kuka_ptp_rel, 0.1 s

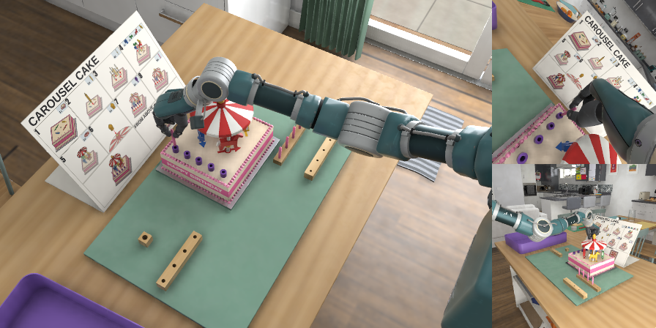R joints 58 12 -30 47 37 -58 -9, 773 -114 158, 5 2 -100, 94 34 6, 0, tips 15 39 124, 16 56 125, 6 44 66, -10 41 59, -22 41 53. Torso joints 786. Base. Camera 225 450 1143, 29 -48 -82, -86 -52 0

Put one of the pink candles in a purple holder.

PTP_REL {A1 0.05, A2 -0.07, A3 -0.01, A4 -0.23, A5 0.01, A6 0.13, A7 -0.09}
GRIP(0.5)
